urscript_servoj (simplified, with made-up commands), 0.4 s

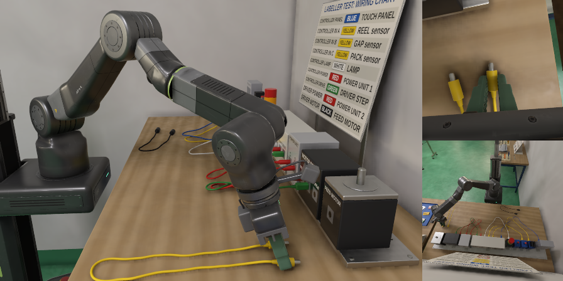R joints 42 65 40 14 59 -42, 611 -529 867, 34 -4 -94, -11 -99 0, 14. Torso joints 432. Base. Camera 455 -1025 1242, 6 95 -30, 100 -7 -1
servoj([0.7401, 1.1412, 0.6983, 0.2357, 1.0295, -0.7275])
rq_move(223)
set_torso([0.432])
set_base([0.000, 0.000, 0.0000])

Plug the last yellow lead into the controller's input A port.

servoj([0.7399, 1.1292, 0.6949, 0.2335, 1.0446, -0.7232])
rq_move(254)
